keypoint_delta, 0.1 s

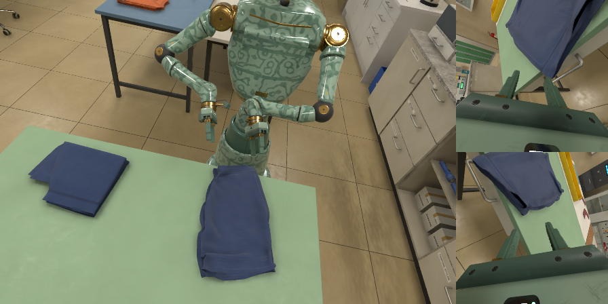R 46 852 839, 14 55 -83, -27 -78 -56, 54. L 253 876 809, 12 54 -84, -38 80 46, 50. Base. Camera 1756, 10 74 67, 99 -14 0

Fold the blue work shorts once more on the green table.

R494520512499501499514487497 L488521510500496494490483491 B500500500
